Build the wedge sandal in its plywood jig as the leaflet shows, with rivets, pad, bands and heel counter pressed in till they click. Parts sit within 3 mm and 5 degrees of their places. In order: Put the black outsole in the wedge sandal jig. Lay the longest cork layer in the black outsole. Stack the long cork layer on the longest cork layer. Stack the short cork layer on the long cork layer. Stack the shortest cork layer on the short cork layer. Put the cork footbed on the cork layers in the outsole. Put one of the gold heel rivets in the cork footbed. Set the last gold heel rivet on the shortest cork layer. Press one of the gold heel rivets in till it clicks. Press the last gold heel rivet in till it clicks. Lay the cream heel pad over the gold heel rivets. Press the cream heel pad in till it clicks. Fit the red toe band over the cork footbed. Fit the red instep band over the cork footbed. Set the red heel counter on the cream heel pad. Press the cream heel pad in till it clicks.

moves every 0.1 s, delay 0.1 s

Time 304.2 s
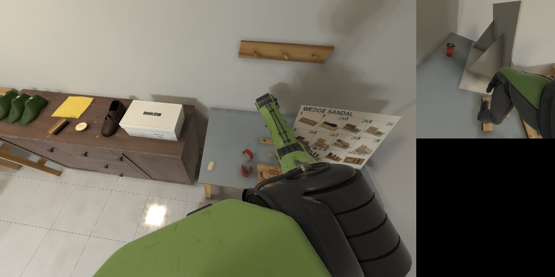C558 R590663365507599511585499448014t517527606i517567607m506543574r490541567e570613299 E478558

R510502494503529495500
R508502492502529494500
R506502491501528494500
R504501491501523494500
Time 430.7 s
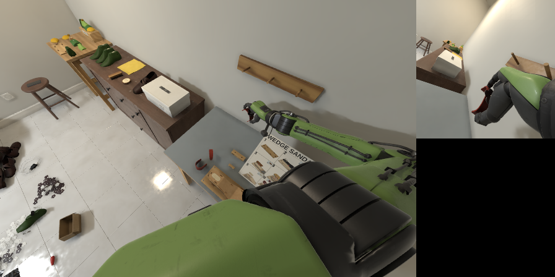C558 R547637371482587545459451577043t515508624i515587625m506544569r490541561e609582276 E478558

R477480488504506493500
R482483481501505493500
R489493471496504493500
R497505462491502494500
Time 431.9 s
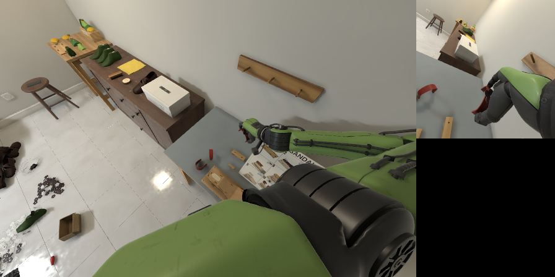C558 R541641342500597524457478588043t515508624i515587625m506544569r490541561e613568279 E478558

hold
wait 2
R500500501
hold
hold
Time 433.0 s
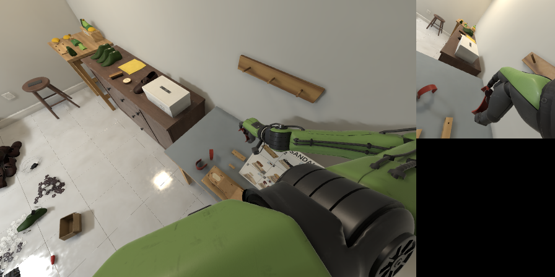C558 R541641342500597524457478588043t515508624i515587625m506544569r490541561e612568280 E478558

B500500545
B500500555
B500500563
B500500569
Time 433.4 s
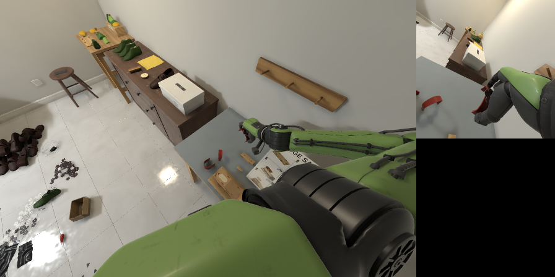C558 R541641342500597524457478588043t515508624i515587625m506544569r490541561e612568280 E478558

R499499500 B500500574
B500500578
B500500579
B500500578
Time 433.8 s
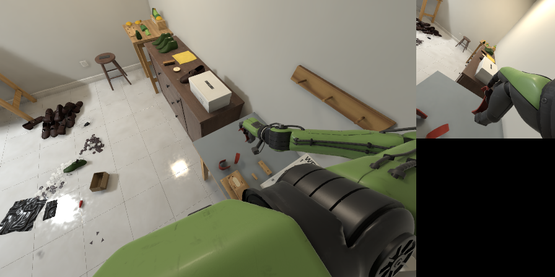C558 R541640342500597524457478588043t515508624i515587625m506544569r490541561e612567280 E478558

B500500576
B500500572
B500500566
B500500559
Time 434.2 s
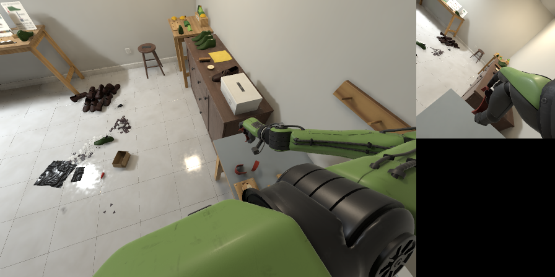C558 R541640342500597524457479588043t515508624i515587625m506544569r490541561e611567283 E478558

B500500549
R500500499 B500500539
B500500528
B500500517
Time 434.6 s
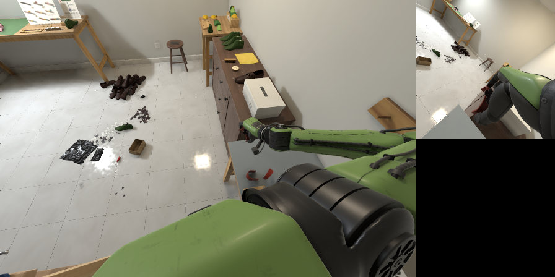C558 R541640342500597524457479588043t515508624i515587625m506544569r490541561e613567280 E478558

B501500507
B506500501
R500500500 B515500499
B526500499
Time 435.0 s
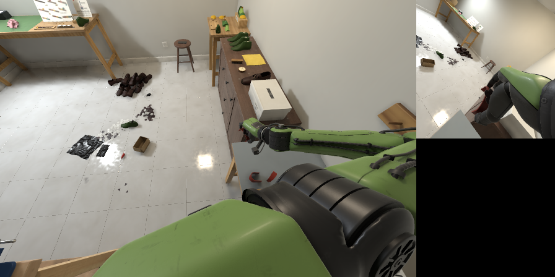C558 R541640342500597524457478588043t515508624i515587625m506544569r490541561e612568281 E478558

B535500499
B543500500
B550500500
B557500500
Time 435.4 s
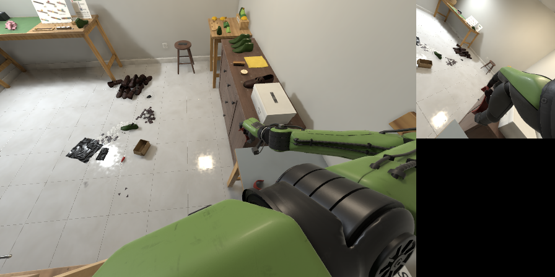C558 R541641342500597524457478588043t515508624i515587625m506544569r490541561e613568280 E478558

B562500499
B566500500
B568500500
B570500500
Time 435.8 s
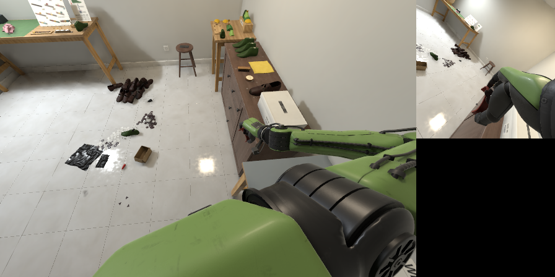C558 R541640342500597524457478588043t515508624i515587625m506544569r490541561e612568280 E478558

B570500500
R500500500 B567500500
B563500500
B559500500
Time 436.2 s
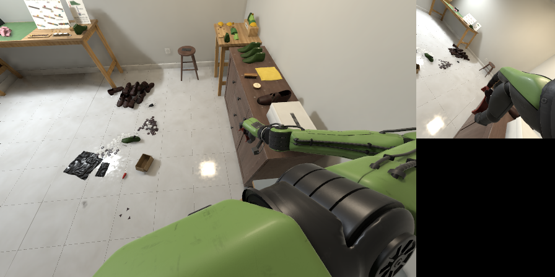C558 R541641342500597524457479588043t515508624i515587625m506544569r490541561e613568279 E478558

B553500500
B547500500
B539500499
B529500499
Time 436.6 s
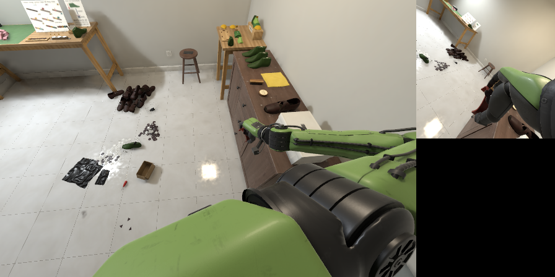C558 R541641342500597524457479588043t515508624i515587625m506544569r490541561e613568280 E478558

B520500500
B510500500
B503500498
B499500494
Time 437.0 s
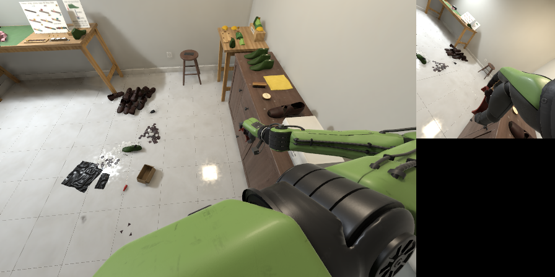C558 R541641342500597523457479588043t515508624i515587625m506544569r490541561e613567279 E478558

B499500487
B500500480
R500500500500501500500 B500500473
B500500466
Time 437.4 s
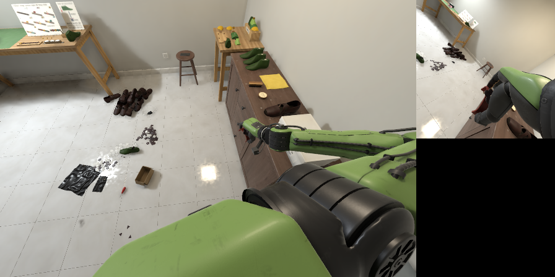C558 R541641342500597524457479588043t515508624i515587625m506544569r490541561e613568280 E478558

B500500460
R500500499 B500500455
R500500500 B500500450
B500500444
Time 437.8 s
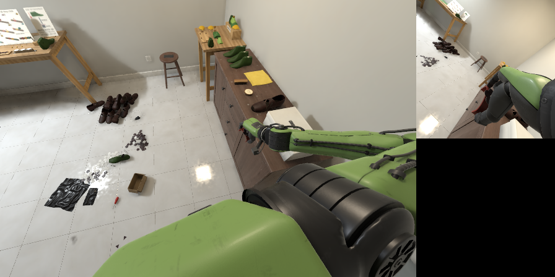C558 R541641342500597524458479588043t515508624i515587625m506544569r490541561e613568280 E478558

R500500500 B500500439
B500500434
B500500430
B500500427
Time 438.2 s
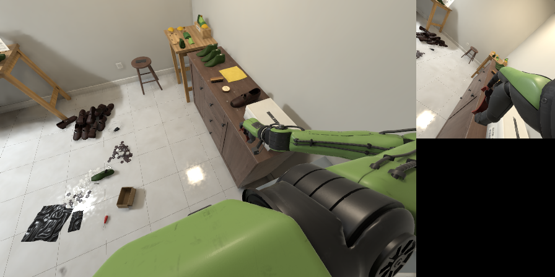C558 R541641342500597524458479588043t515508624i515587625m506544569r490541561e613568279 E478558

B500500424
B500500420
B500500419
B500500416
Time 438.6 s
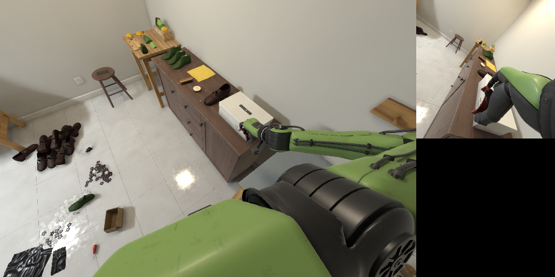C558 R541641342500597524458479588043t515508624i515587625m506544569r490541561e613568279 E478558

B500500415
B500500414
B500500414
B500500415
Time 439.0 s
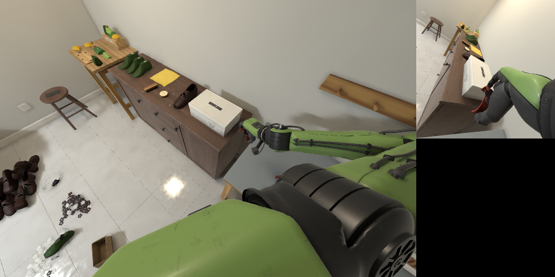C558 R541641342500597524458479588043t515508624i515587625m506544569r490541561e612568280 E478558

B500500414
B500500416
B500500418
B500500421
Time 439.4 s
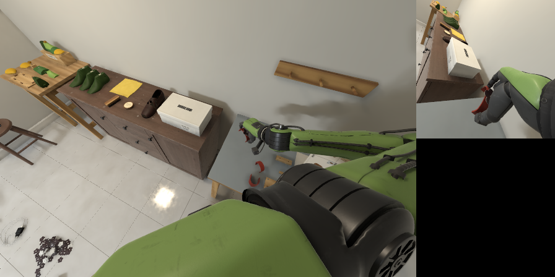C558 R541641342500597524458479588043t515508624i515587625m506544569r490541561e612568279 E478558

B500500424
B500500426
B500500431
B500500436
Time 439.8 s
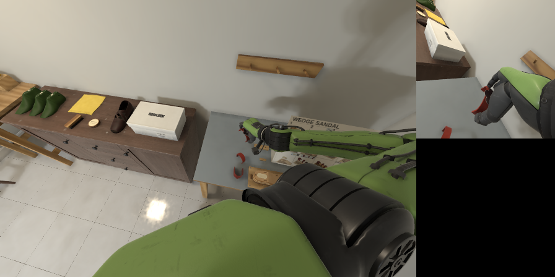C558 R541641342500597524458479588043t515508624i515587625m506544569r490541561e612568280 E478558

B500500441
B500500445
B500500450
B500500456
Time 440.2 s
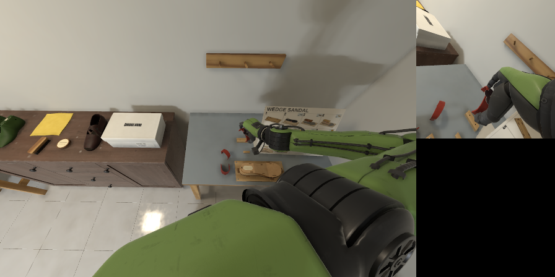C558 R541641342500597524458479588043t515508624i515587625m506544569r490541561e612568280 E478558

B500500462
B500500468
B500500475
B500500481
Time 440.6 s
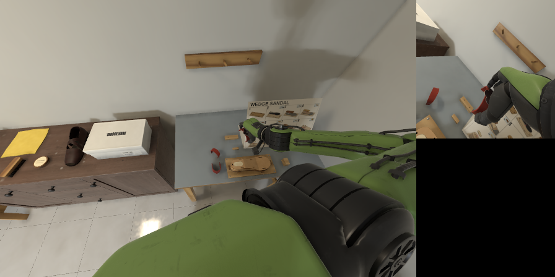C558 R541641342500597524458479588043t515508624i515587625m506544569r490541561e612568280 E478558

B500500488
R499500500 B500500494
hold
hold
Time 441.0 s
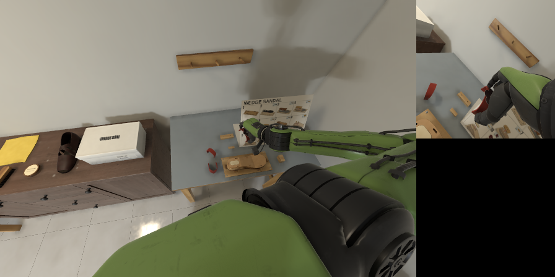C558 R541641342500597524458478588043t515508624i515587625m506544569r490541561e612568280 E478558

hold
hold
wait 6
R509509501500503498500
R520519501499506497500
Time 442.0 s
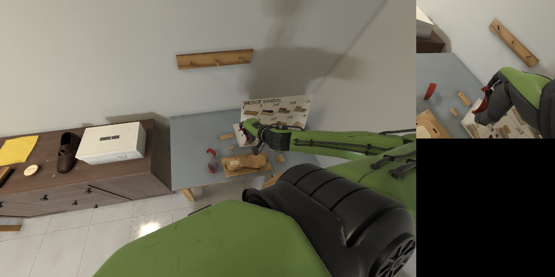C558 R541641342500597524458479588043t515508624i515587625m506544569r490541561e613568279 E478558

R530528500498509495500
R536533497497510494500
R538535494496510493500
R537536491495510493500
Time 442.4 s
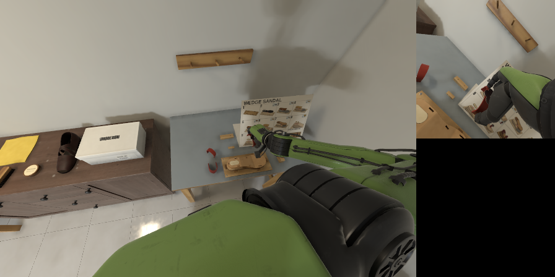C558 R555654341511598519469485594043t515508624i515587625m506544569r490541561e612577271 E478558

R535537488495510493500
R532539487495509494500
R526542488496506495500
R517544490496504497500
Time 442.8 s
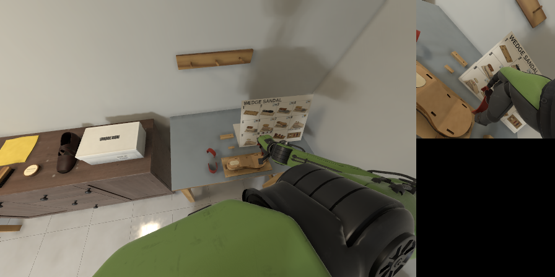C558 R570670336522597510481494598043t515508624i515587625m506544569r490541561e610588260 E478558

R506539493
R498530497498501499500
R496516500
R498505501500500500500
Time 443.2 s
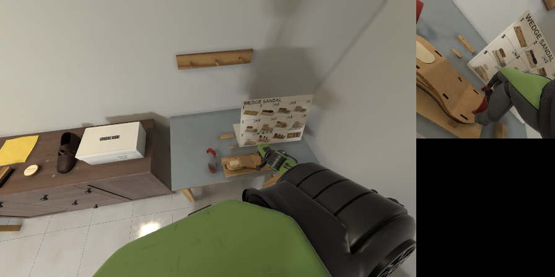C558 R573686333524597506483498599043t515508624i515587625m506544569r490541561e600604250 E478558

hold
hold
hold
hold
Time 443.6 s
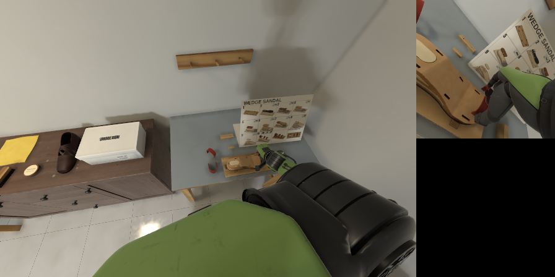C558 R572686334524597506483498599046t515506624i515589625m506544569r490541561e599606250 E478558

hold
R496503494500500502500
R493505490499500503500
R494506492
R497506496500500501500
R499504499
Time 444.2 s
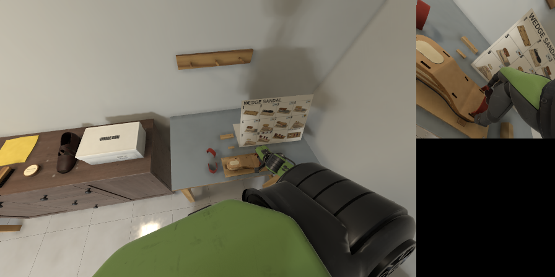C558 R570688331521598505483498599046t515505624i515589625m506544569r490541561e598607248 E478558

R500501500500500500500
hold
hold
hold
hold
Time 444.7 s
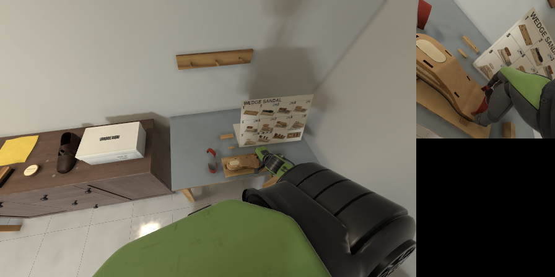C558 R570689331521598505483498599046t515505624i515589625m506544569r490541561e597607247 E478558

hold
hold
R501500499
hold
R500500500
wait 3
R500501500
R500503500e500503500
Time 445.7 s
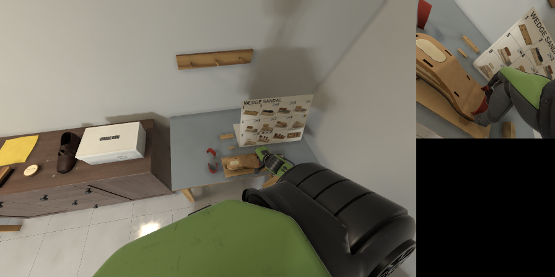C558 R570689330521598505483498599046t515505624i515589625m506544569r490541561e598607247 E478558

R500504500e501504500
R499503500e501504500
R500503500e500503500
R500503500
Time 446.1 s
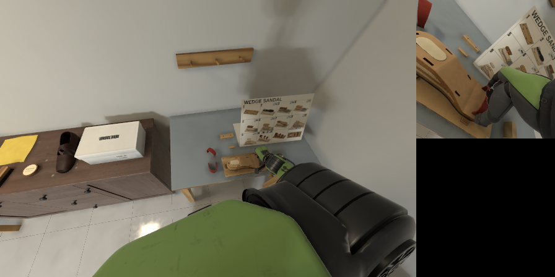C558 R570689331521598505483498599047t514505624i514590625m506544569r490541561e598607248 E478558

hold
hold
hold
hold
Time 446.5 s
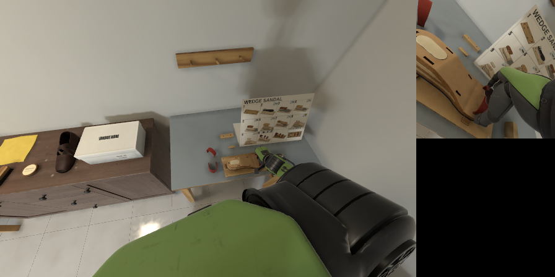C558 R570689331521598505483498599047t515505624i515590625m506544569r490541561e598607247 E478558

hold
hold
R499504499t500511500i501488501
R499509499t501519499i502481500m501500499r500500499
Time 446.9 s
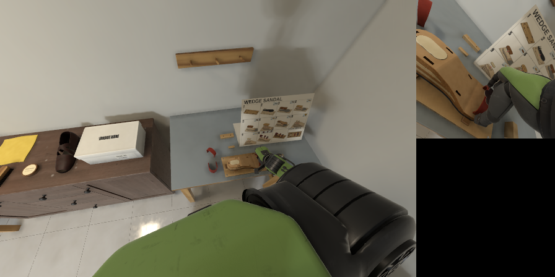C558 R570689331521598505483498599047t515505624i515590625m506544569r490541561e597607247 E478558

R500510500t502525498i503475498m501500497r500501497
R501511499m500500497
R501511499499500500500i502476498m500500497r500501497
Rm500500497
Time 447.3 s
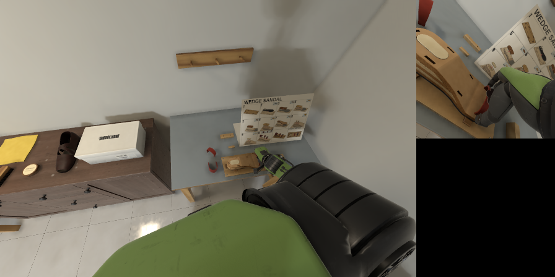C558 R570691332521598506483498599046t513506624i514588625m507545567r490542559e596609248 E478558

Rm500500497r499501498
hold
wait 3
R502506500t502513500i502488500
R501503500500500500500t501500500i500499500m500500501
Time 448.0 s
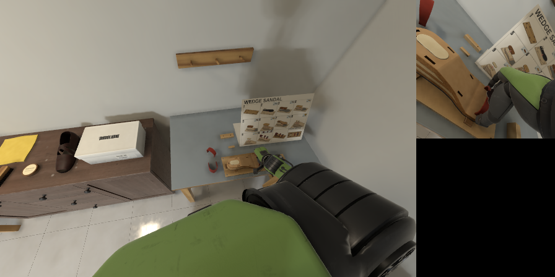C558 R570691331521598505483498599046t512505624i513588625m507546564r489543556e596610248 E478558

R500503501t500498500i500501500m500500501
Rt500497500i500502500m500501500
Rt500497500i500503500m500501500
R501503500t502494500i501507500m500500502r500499502
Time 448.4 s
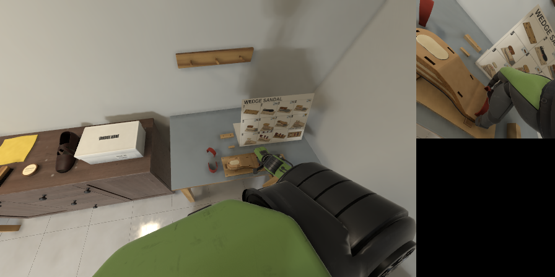C558 R569690331521598505483498598051t511502624i513590625m507546564r489543556e596609247 E478558

Rt503494500i501507500m500497507r501498506
Rt505495501i502503501m499498507r501497507
R502503499m499500507r500499506
Rt501501500m499501507r500500504
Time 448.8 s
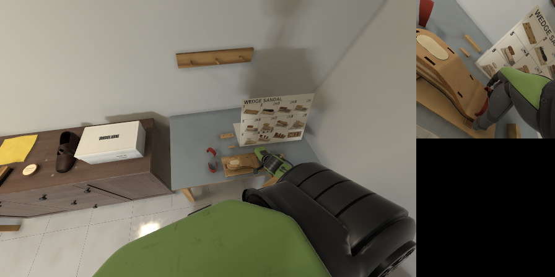C558 R569690332521598506483498598060t515496624i515597625m506544569r490540563e596609248 E478558

R502502499t500501500i500501500m500500507
R502493500i500501500m500500507
R502481499500500500500m500500506
R501470493500498501500m500500501
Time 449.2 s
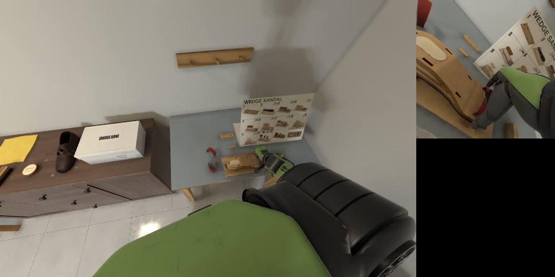C558 R570688331521598506483498598059t515496624i515597626m506544577r490541565e597608248 E478558

R500467486498495501500m500500497
R500479479496492502500m500500496
R500494477495491503500
R501500485
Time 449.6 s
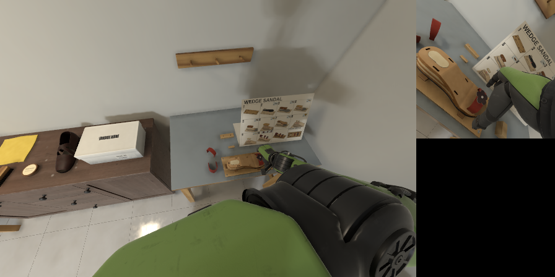C558 R570677325518598505474500597059t515496624i515597626m506544575r490541566e609591253 E478558

R500500495498498501500
hold
hold
hold
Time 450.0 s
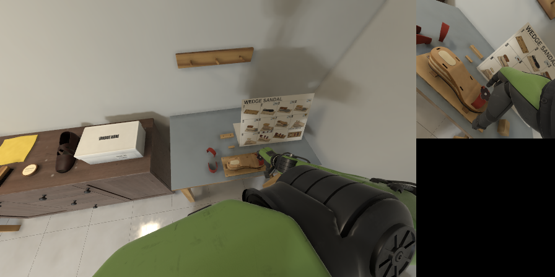C558 R570678323516599503471502596059t515496624i515597626m506543575r490541566e611586254 E478558

B500500506
R500500500 B500500519
R499500500500500500500 B500500534
B500500547
B500500557
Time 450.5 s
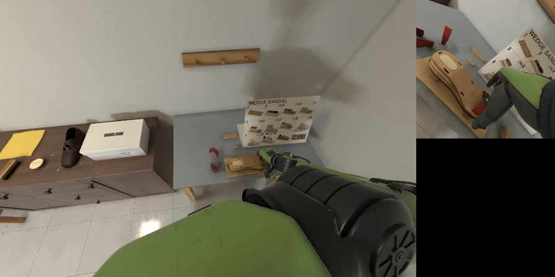C558 R570678323516599503471502596059t515496624i515597626m506543575r490541566e611586255 E478558

B500500565
B500500571
B500500575
B500500576
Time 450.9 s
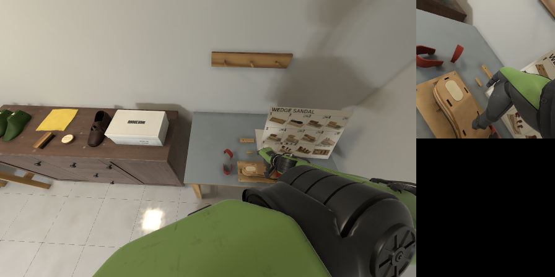C558 R570678323516599503471502596059t515496624i515597626m506543575r490541566e611586254 E478558

B500500574
R499500500 B500500569
B500500561
B500500552
